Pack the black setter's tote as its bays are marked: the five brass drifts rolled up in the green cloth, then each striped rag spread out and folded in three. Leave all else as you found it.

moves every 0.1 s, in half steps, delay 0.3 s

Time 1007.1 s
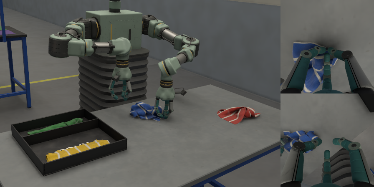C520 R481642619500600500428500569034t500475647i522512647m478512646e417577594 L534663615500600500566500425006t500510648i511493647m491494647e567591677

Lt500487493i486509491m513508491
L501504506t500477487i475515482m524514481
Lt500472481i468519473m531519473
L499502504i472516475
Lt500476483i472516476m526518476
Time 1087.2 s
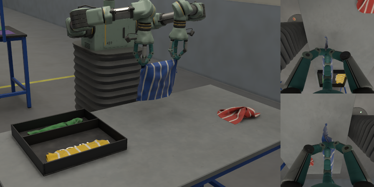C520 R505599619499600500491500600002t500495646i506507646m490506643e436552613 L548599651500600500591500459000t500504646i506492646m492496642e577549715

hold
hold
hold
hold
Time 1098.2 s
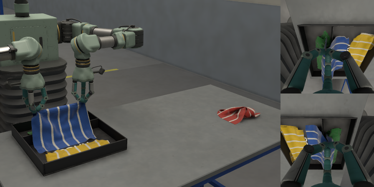C520 R400632546500600500489500599002t500495646i506507646m490506643e339576513 L443632578500600499592500460000t500504646i506492646m493499641e492572627

R502530497505500503500 L501530498505500503500
R502528497505500503500 L502526497505500503500
R502520497 L502520497
R501512498503500502500 L501512498503500502500
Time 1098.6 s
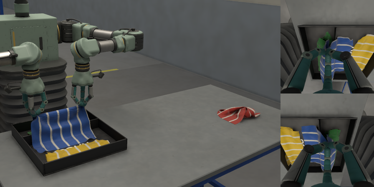C520 R399638547498600502489498599002t500495646i506507646m490506643e339581513 L442638579499600502592502460000t500504646i506492646m493499641e492576627

L500506500
R499500502
hold
hold
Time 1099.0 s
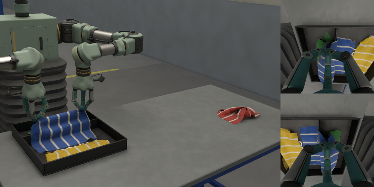C520 R400640547497600504489496599002t500495646i506507646m490506643e339582513 L443641578497600504592504460000t500504646i506492646m493499641e492578627

hold
hold
hold
hold
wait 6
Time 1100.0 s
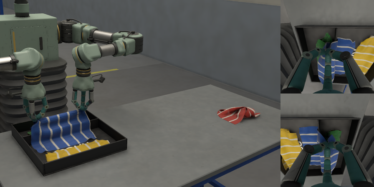C520 R400641547497600504489495599002t500495646i506507646m490506643e339583513 L443641578497600504591504460000t500504646i506492646m493499641e492578627

hold
R500498500 L500498500
R501500498 L501498498502500501500
R504500493502500501500 L504498493
R508500488505500503500 L508500488503500502500
R511500483507500504500 L513500484505500503500
R515502481507500504500 L515500481506500506500
R516502479507500504500 L516500479507500507500
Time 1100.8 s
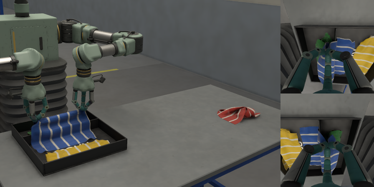C520 R400641546496600505489495599002t500495646i506507646m490506643e339583513 L443641577497600505592505460000t500504646i506492646m493499641e492578627

R516502479506500506500 L516502479507500507500
R514504478506500506500 L516504479508500505500
R514506478508500505500 L516504479508500505500
R514508478508500505500 L514506478508500505500
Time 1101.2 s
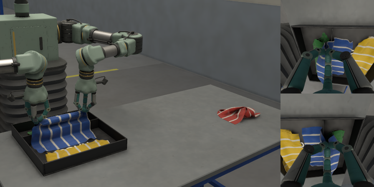C520 R403642542494599509489490599002t500495646i506507646m490506643e340583513 L446641574493599508591509460000t500504646i506492646m493499641e491578626

R516508479510500507500 L514508478508500505500
R516508479509500508500 L516510479510500507500
R515508481510500507500 L516510479509500508500
R513510480508500505500 L515510481509500508500
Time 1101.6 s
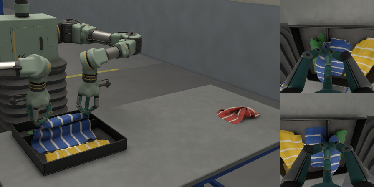C520 R405643539490599513490486598002t500495646i506507646m490506643e342583514 L448643570490599513591515461000t500504646i506492646m493499641e490578623

R513510480508500505500 L515510481507500507500
R513512480509500508500 L515510481508500505500
R513512480509500508500 L515512481508500505500
R515512481509500508500 L515512481510500507500
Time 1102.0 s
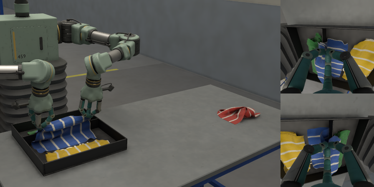C520 R408645535486597519490479597002t500495646i506507646m490506643e346583515 L451645567485597519590521462000t500504646i506492646m493499641e488579619

R514512483508500505500 L512514482510500507500
R514514483508500505500 L512514482510500507500
R513514484510500507500 L512514482508500505500
R512514482510500507500 L514514483507500507500
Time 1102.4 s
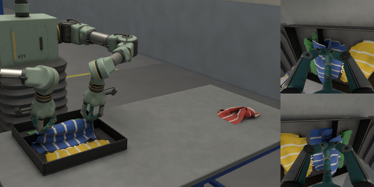C520 R410647532482595524492474596002t500495646i506507646m490506643e350583516 L453647564482595524589526463000t500504646i506492646m493499641e486580617

R512514482510500507500 L514514483507500507500
R514516483507500507500 L513516484510500507500
R513518484507500507500 L513518484510500507500
R513518484507500507500 L511518483510500507500
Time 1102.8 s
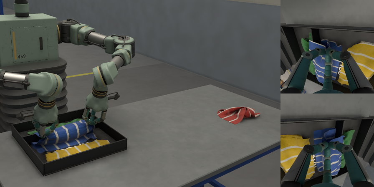C520 R412650529479593529493469595002t500495646i506507646m490506643e354584517 L456649560479593529588531464000t500504646i506492646m493499641e483581612

R511518483508500505500 L513518484508500505500
R510518485508500505500 L510518485508500505500
R510518485508500505500 L510516485508500505500
R509516487507500507500 L510516488507500504500
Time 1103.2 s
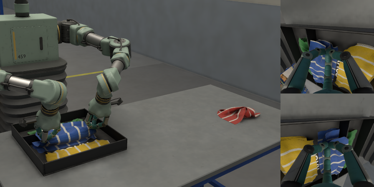C520 R415653526475591534494464593002t500495646i506507646m490506643e360585520 L458653558475590534587537467000t500504646i506492646m493499641e479582607

R507514490507500504500 L508514491507500504500
R506510494505500503500 L504510493
L502506497503500502500
hold
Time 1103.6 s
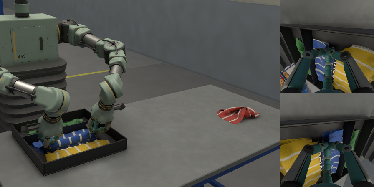C520 R417656523472588538496459591002t500495646i506507646m490506643e367587524 L460656555472588538586541468000t500504646i506492646m493499641e473585601

hold
R496498502
hold
hold
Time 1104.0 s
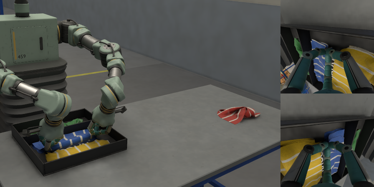C520 R418657522471587540496457590002t500495646i506507646m490506643e371588526 L461657554471587540585543469000t500504646i506492646m493499641e469586598

hold
hold
hold
R494496506502500501500 L496496507
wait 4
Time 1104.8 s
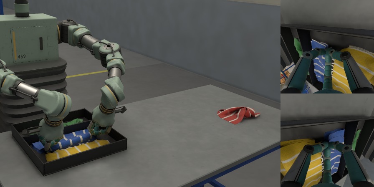C520 R417657522471587540496457590002t500495646i506507646m490506643e371588526 L460657554471587540585543469000t500504646i506492646m493499641e469586598

hold
R498498503
L501498503501500503500
R500500500 L502500501
R502500497 L502500497
R503502495501500503500 L503502495502500501500
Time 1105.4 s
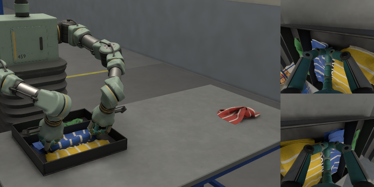C520 R417657522471587540496457590002t500495646i506507646m490506643e372588526 L460657554471587540585543469000t500504646i506492646m493499641e469586598

R503500495 L505502496
R502500497502498501500 L504500498
hold
L499498502
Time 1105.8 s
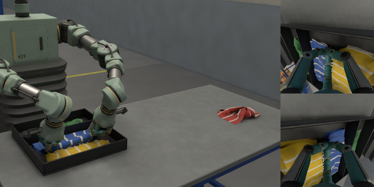C520 R418658521470586541497456590002t500495646i506507646m490506643e375589529 L461658552469586541584545470000t500504646i506492646m493499641e466587596

L497498505
hold
hold
hold
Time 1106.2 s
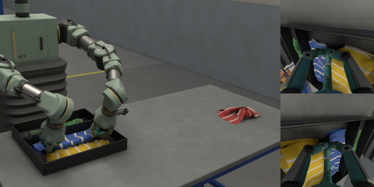C520 R419658520470586541496456590002t500495646i506507646m490506643e377589530 L462658552469586541584545470000t500504646i506492646m493499641e464588594

hold
L496496509
hold
hold
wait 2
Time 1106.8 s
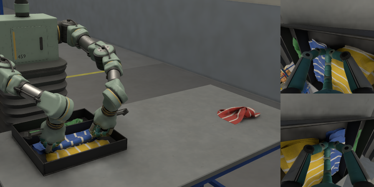C520 R419658520470586541496456590002t500495646i506507646m490506643e377589530 L462658552469586541584545470000t500504646i506492646m493499641e464588594

R494496506
Rt500522485i474481478m519489486 Lt500477484m520508486
Rt500517490i480485485m513492492 Lt500483489i478517483m516506492
Rt500514492i483487488m510494494 L497496505t500497496i492509494m505500500
R497494505t500510494i487489491m508495496 Lt500506500i503503500m498496505
R497494505498502499500t500499498i498495497m503499501 L495494504t500509500i506501500m495493505
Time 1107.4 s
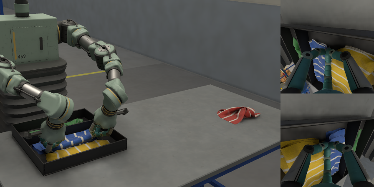C520 R419658520470586541496456590002t500495646i507507646m490506643e377589530 L462658552469586541584544470000t500504646i506492646m493499641e465588595

Rt500493500i505500500m499501503 L495494504498502499500t500509501i507500501m494492505
R496494507t500492500i506501500m497502503 Li506498501m495494503
R496494507498500499500t500491500i507502501m495503503 L497494505m497498500
R497494505i505502501 L497494505498500499500t500502500i503498500m497499500
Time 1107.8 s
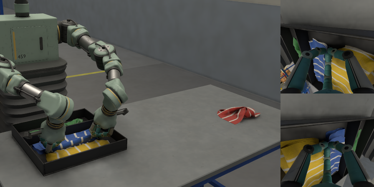C520 R419658520470586541496456590003t500493647i507506646m490505643e377589530 L462658552469586541584545470004t500510646i509494646m491497645e464588595

Ri504502500 Lm498499499
R497494505498500499500t500497500i503502500m496502500 L495494504t500503500i503498500m497498500
R497494505 L495494504498500499500t500503500
R497494505498500499500t500497500i503502500m496502499 Lt500504500i503498500m497498500
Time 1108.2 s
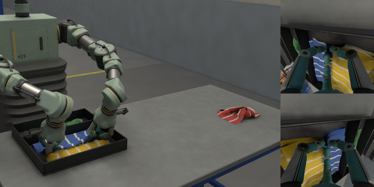C520 R419657520470587540496457590016t500483646i514508647m486508647e376588529 L462657552470586541584544469017t500516647i514492647m486492647e465587595

R497492505497500498500 L498492503497500498500
R498488503495500497500t500497500i503502500m498502500 L498488503495500497500t500503500i502498500m497499500
R498476499490500493500 L500476500491500492500
R501464496485500490500 L504464498486500489500t500501500
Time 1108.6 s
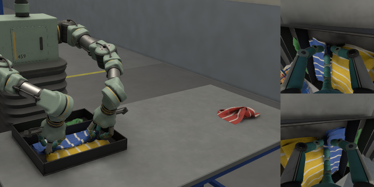C520 R419657520471587540496457590024t500480646i517510646m482510646e375588529 L462657551471587540585543468024t500521647i518490647m483490647e466587595

R501454496481500485500 L503456499481500485500
R500450500479500484500m499500500 L500450500478500486500i501500500
R496450507479500484500 L497448505478500486500
R493448510479500484500 L495448508478500486500
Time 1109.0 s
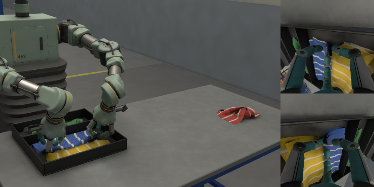C520 R420654519474590534494463593029t500477646i520511646m481511646e369584524 L462654550475590535586538466029t500523647i519489647m480489647e471582599

R492448512479500484500 L492448512478500486500
R492448512479500484500t500499500i501501500m499501500 L491450511479500484500t500501500m499499500
R492448512479500484500 L491448511479500484500
R492450512481500485500 L491450511479500484500
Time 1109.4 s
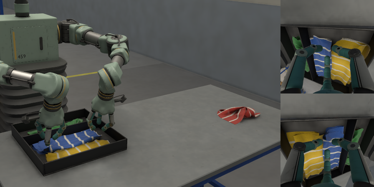C520 R420647519481595525492474596029t500477646i520511647m480511646e362580520 L463647550482595525589527463029t500523647i520489647m480489647e477577605

R492454509481500485500 L492452512480500487500
R493458510484500487500 L492460512483500489500
R495468508488500490500 L495468508487500491500
R496476507492500495500 L496478507
